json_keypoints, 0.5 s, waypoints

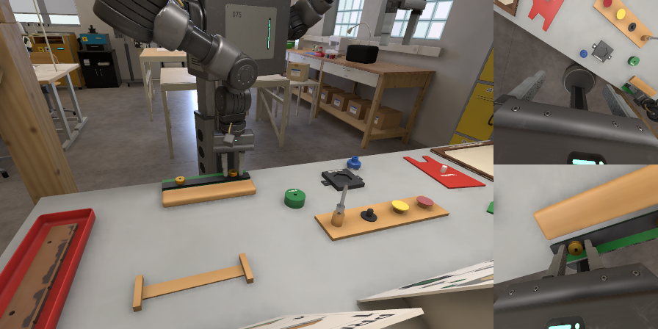R 399 -249 40, 0 0 -100, -43 -90 0, 34. L 546 185 385, 0 0 -100, 0 -100 0, 110. Camera 930 -590 414, -70 52 -49, 58 81 3
{"right": {"points": [398.6, -249.1, 160.2, 410.4, -225.0, 40.2, 387.3, -273.5, 40.2]}, "left": {"points": [545.6, 184.9, 505.3, 545.6, 119.9, 385.3, 545.5, 249.9, 385.3]}}

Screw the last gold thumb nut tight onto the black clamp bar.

{"right": {"points": [399.0, -249.3, 160.4, 404.4, -240.9, 40.4, 393.8, -257.9, 40.5]}, "left": {"points": [545.6, 184.8, 505.1, 545.7, 119.8, 385.1, 545.5, 249.8, 385.1]}}
